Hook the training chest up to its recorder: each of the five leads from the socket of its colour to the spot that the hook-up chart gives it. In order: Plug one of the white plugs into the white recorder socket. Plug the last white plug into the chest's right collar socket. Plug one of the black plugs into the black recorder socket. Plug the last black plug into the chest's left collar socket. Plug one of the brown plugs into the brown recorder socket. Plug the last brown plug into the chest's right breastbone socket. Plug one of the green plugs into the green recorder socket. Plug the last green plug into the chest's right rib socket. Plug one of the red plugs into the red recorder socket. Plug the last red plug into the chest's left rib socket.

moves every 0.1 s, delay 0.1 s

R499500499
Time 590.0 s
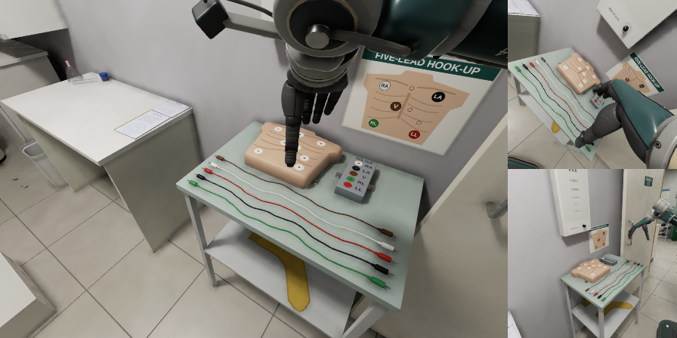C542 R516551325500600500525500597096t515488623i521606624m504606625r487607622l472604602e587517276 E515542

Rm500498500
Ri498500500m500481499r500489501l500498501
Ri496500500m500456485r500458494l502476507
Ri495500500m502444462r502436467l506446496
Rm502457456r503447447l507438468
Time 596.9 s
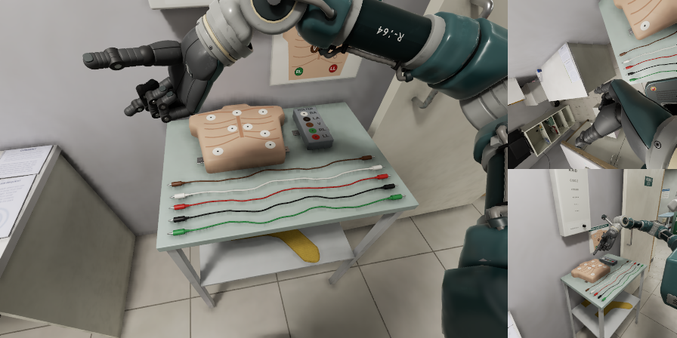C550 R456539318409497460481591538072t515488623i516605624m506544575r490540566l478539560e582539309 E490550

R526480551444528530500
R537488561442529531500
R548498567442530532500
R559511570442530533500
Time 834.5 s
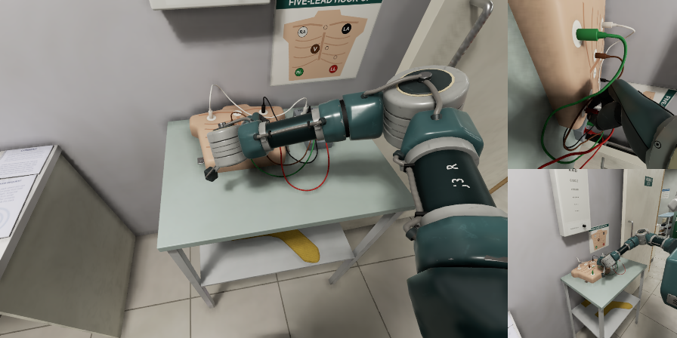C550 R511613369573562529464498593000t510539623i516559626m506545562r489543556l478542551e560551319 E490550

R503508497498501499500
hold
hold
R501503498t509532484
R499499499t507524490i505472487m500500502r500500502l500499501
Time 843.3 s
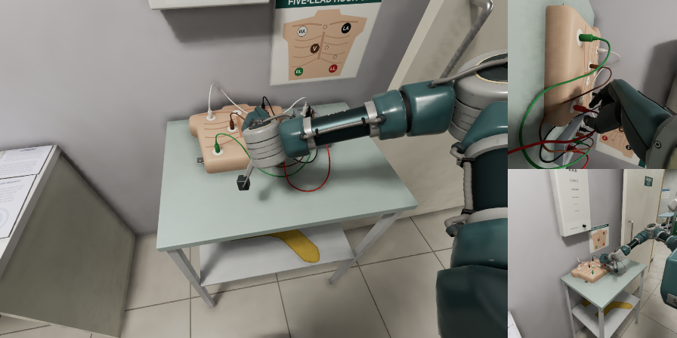C550 R511607369555562556428500570008t515530624i515563625m506543574r490540566l479540559e577542312 E490550

Rt500505500i501495500
hold
Rt500505500i501495500
Rt500505500i500495500
Rt500504500i500495500
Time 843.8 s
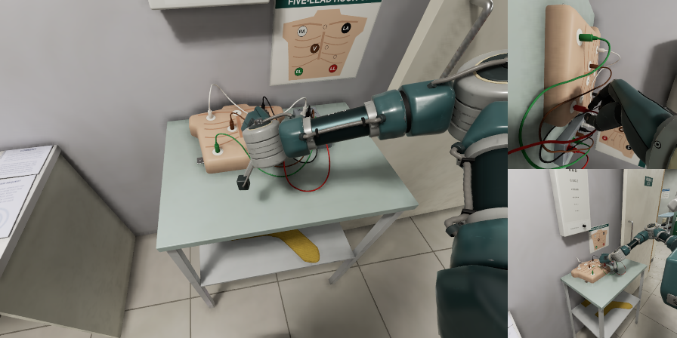C550 R511607369555562556428500569001t515535624i516558626m506543574r490540566l479540559e577542312 E490550

Rt500504500i500495500
Rt500505500i501495500
Rt500506498i501493498
Rt501515495i503484494m500500498r500500498l500500498
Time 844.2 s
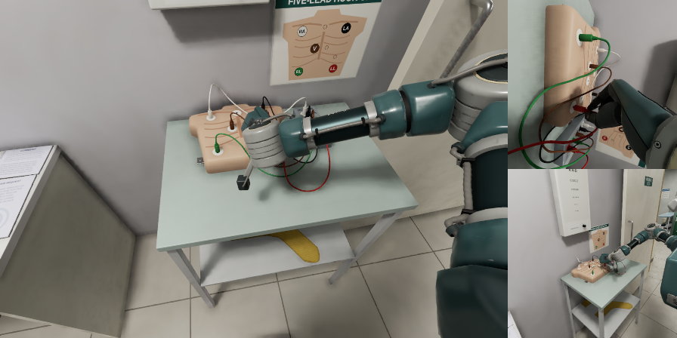C550 R511607369555562556428500569000t515538625i516555627m506543574r490540566l479540559e577542312 E490550

Rt502522491i504477490m500500497r500500497
Rt502524491i504476490m500500497l501500497
Rt502524490i504476489m500500497r500500497
Ri504476489m500500497r500500497l501501498
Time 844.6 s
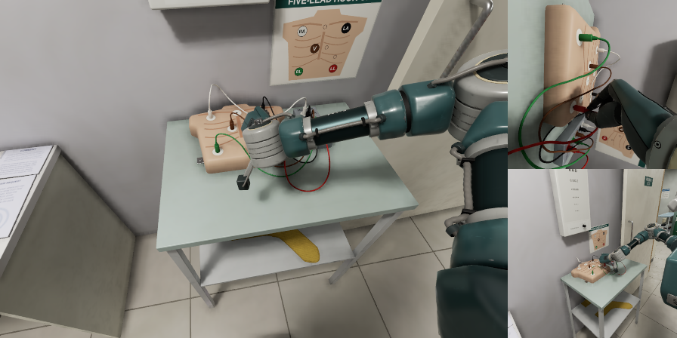C550 R511606369555562557428500569000t515540625i517553626m506543571r490540563l479540557e577542312 E490550

Rt503526489i505473487m500500497l500500498
Rm500500497r500500497l500500498
Rt502519493i503481492m500500497l500500498
Rt502514495i503485494m500500497r500501497l500501498
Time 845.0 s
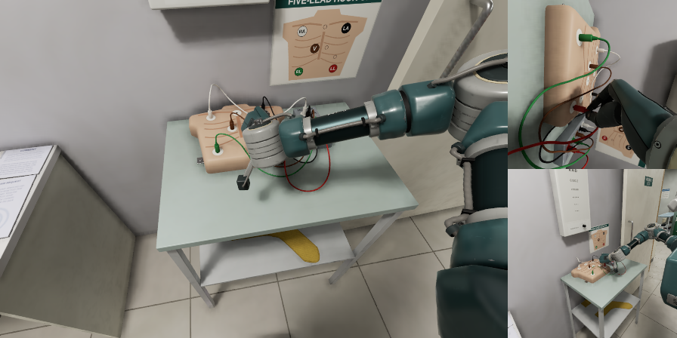C550 R511606369555562557428500569000t515540625i516553626m506543567r490540560l479540554e577542312 E490550

Rt502516494i503483493m500500497l500501498
Rt502519493i501480492r500501498l500501498
R500503499t502522491i500477490m500501498r500501498
R501506498t503523490i497477489l500501499
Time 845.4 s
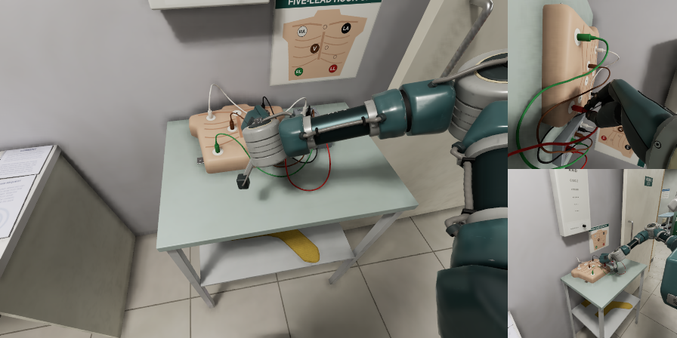C550 R511606369554562557428500569000t513541624i521552626m506543564r490541558l478541552e577542312 E490550

R501506498t506526488i504473486m500501499r500501499
R501507498t507528487i506471485r500502499
R501508498
R502510497
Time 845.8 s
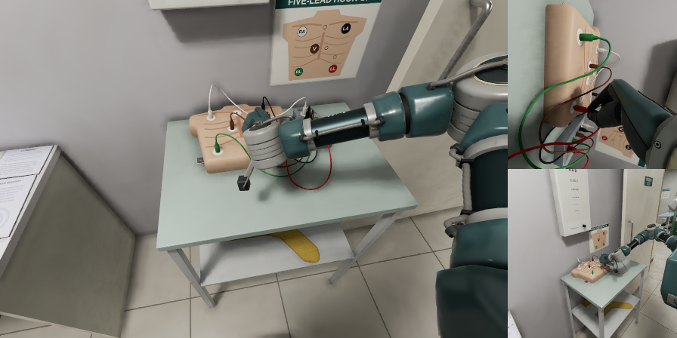C549 R511607370554561557428499569000t511542624i517552626m506545563r490542556l478542551e577543312 E490550

R502512497
R502514497
R502515497
R501515496
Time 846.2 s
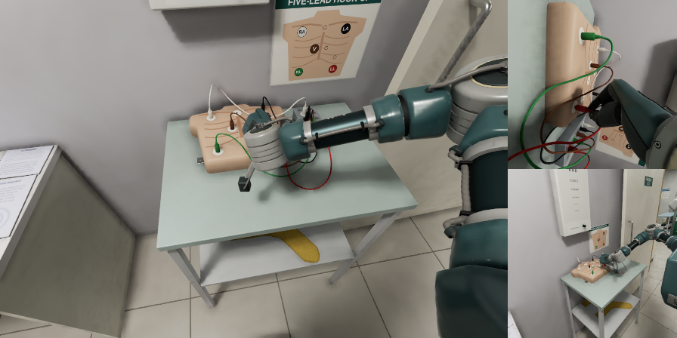C549 R512608370554561558428498569000t508548621i517551625m506545563r490543556l478542551e577544313 E490550

R500515495t510520491
hold
R501515494
hold
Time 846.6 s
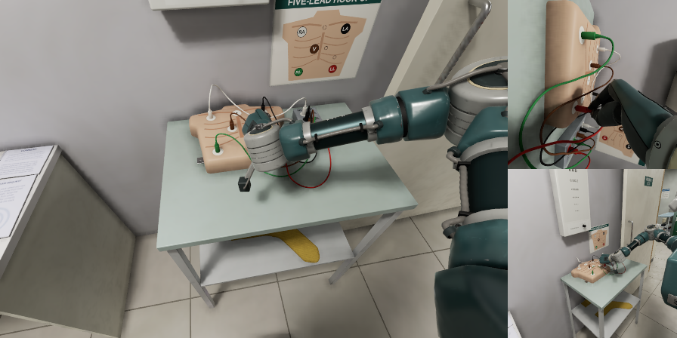C549 R511608371554561558428498569000t507549621i517550625m506545563r490543556l478542551e577544313 E490550

hold
hold
hold
R500506497t510516493i505476488m500500501r499500501
R500499499t509502499i502490495m500498503r500498503l500499501
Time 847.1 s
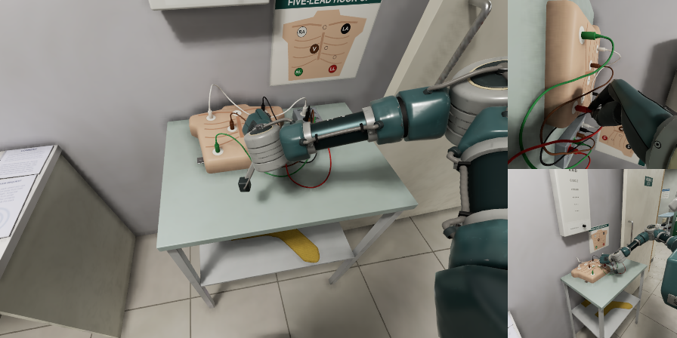C549 R512608371554561558428498569000t507549621i517550625m506545563r490543556l478542551e577544313 E490550

R499498500t507487503i499507500m500500506r500497506l501499504
R499499498t507481503i498514500m500499507r500498509l501498505
Rt508481503i498516500m500500506
Rt506487502i499510501m500500503
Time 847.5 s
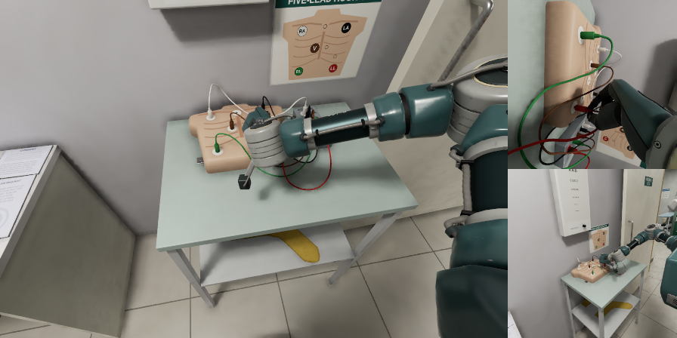C550 R511608370554562556428500569000t513536624i516558625m506544569r490540563l479540555e577543312 E490550

Rt501496501i499503501m500500502l500500502
Rt499501500i500500501m500500502
Ri500499500m500500502l500500502
Rm500500502
hold
Rl500499501
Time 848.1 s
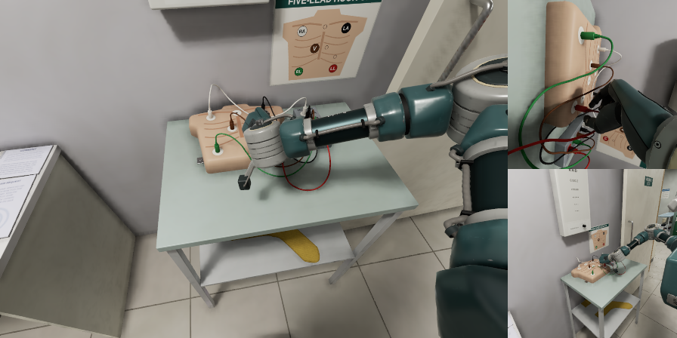C550 R511608370555562556428500569009t515530624i515564625m507543574r490540566l478539559e577543312 E490550

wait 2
R498497497
R498495496t500502500i500497500l501500500
R498496496t500505500i500495500
Ri500495500
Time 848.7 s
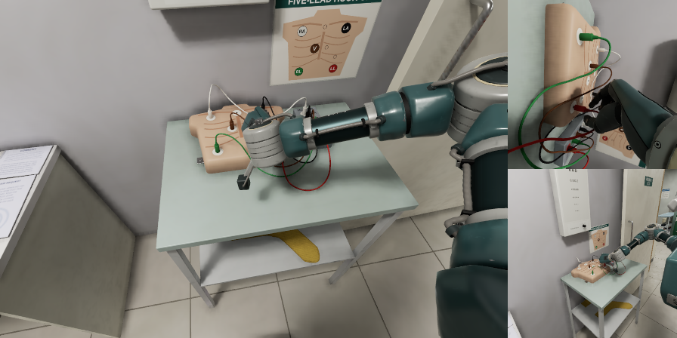C550 R511607369555562556428500569007t515531624i515562626m507544574r490540566l479539559e577543312 E490550

R499499499t500504500i501494500
Rt500504500i501494500
Rt500504500i501494500
Rt500504500i501494500
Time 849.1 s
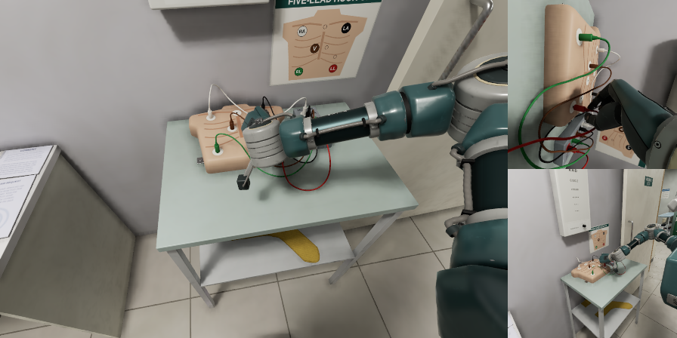C550 R511606369555562556428500569000t515536624i516556626m507544574r490540566l479539559e577543312 E490550

Rt500504500i500496500
Rt500505498i501493497
R499500499t501514495i502485494m500500497r500500497l500500498
Rt502518493i504481492
